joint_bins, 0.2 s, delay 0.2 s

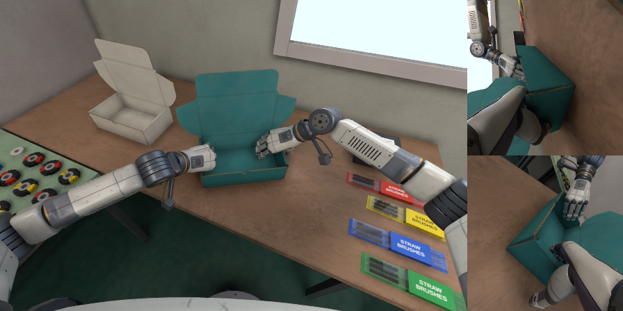R joints 57 39 -65 88 87 -58 -71, 586 -118 20, 35 2 -94, -17 98 -4, 84, tips 15 -3 125, 21 97 125, 4 96 125, -12 97 122, -28 97 106. L joints 34 48 -57 120 25 -45 -31, 538 123 41, 75 14 -65, -14 99 5, 4, tips 11 -30 123, 20 -49 125, 4 -48 123, -13 -47 122, -27 -49 109. Torso joints 607. Base. Head 3 50. Camera 122 2 564, 64 3 -77, 5 -100 0

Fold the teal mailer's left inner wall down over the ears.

128 128 128 128 128 128 128 227 128 128 128 128 128 128 128 128 128 128 128 128 128 128 128 126 126 129 128 124 127 131 0 128 128 128 128 128 128 128 128 128 128 128 128 128 128 128 128 128 128 128 128 128
